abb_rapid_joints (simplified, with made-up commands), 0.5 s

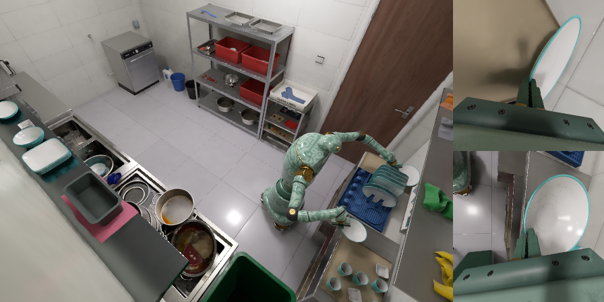R joints 64 77 -38 120 117 -100 137, 479 -350 987, 35 19 -92, 85 34 40, 2. L joints 94 57 -99 61 84 -36 -55, 710 527 881, 71 12 -69, 68 13 72, 3. Torso joints 253. Base. Camera 215 -1317 2499, -40 50 -76, 78 63 1
T_ROB_R: MoveAbsJ [63.6,77.5,-38.5,120.1,117.0,-99.9,137.5], v10, fine, tool0;
T_ROB_R: g_MoveTo 2.4;
T_ROB_L: MoveAbsJ [94.0,57.0,-99.2,60.5,84.3,-35.5,-54.7], v10, fine, tool0;
T_ROB_L: g_MoveTo 2.9;
Set_torso [253.0];
Set_base [0.0,0.0,0.0];

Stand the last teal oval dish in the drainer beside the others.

T_ROB_R: MoveAbsJ [63.5,77.6,-38.4,120.3,116.9,-99.5,137.3], v10, fine, tool0;
T_ROB_R: g_MoveTo 0.0;
T_ROB_L: MoveAbsJ [96.9,58.3,-97.7,62.5,85.6,-39.9,-54.5], v80, fine, tool0;
T_ROB_L: g_MoveTo 0.0;
Set_base [0.1,0.1,0.0];
